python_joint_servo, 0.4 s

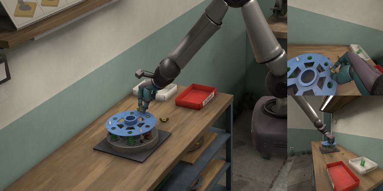R joints 0 27 4 112 103 -23 -50, 578 -18 947, 24 19 -95, 62 -78 0, 4, tips 15 32 124, 16 57 125, 7 44 69, -10 41 61, -21 40 55. Torso joints 676. Camera 80 1542 1815, 27 -85 -44, -96 -26 -8
arm.servo_j([-0.007, 0.463, 0.065, 1.961, 1.790, -0.400, -0.877])
arm.gripper.move(0.004)
arm.move_thumb(0.015, 0.032, 0.124)
arm.move_index(0.016, 0.057, 0.125)
arm.move_middle(0.007, 0.044, 0.069)
arm.move_ring(-0.010, 0.041, 0.061)
arm.move_little(-0.021, 0.040, 0.055)
torso.move(0.676)

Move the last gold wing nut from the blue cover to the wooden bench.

arm.servo_j([0.022, 0.430, 0.096, 1.954, 1.869, -0.419, -0.970])
arm.gripper.move(0.000)
arm.move_thumb(0.016, 0.044, 0.121)
arm.move_index(0.018, 0.045, 0.121)
arm.move_middle(0.007, 0.044, 0.065)
arm.move_ring(-0.010, 0.041, 0.058)
arm.move_little(-0.021, 0.040, 0.052)
